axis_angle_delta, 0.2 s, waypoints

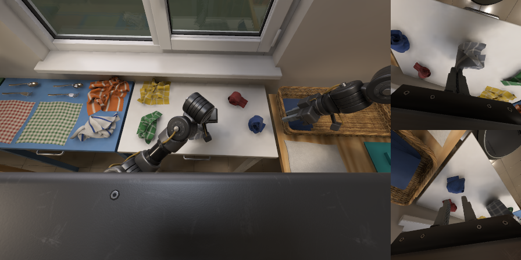R 445 -378 979, 24 33 -91, -80 60 0, 28. L 442 -40 944, 32 -15 -94, 4 99 -14, 3. Base. Head 0 64. Camera 112 0 1539, 43 0 -90, 0 -100 0

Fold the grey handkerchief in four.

right position: 0.0 0.0 0.1; rotation: -0.44 -0.10 0.89 0.5
left position: 0.1 -0.9 5.2; rotation: 0.00 -0.98 0.22 4.6; gripper: 0.4
base: 0.0 0.0 0.1
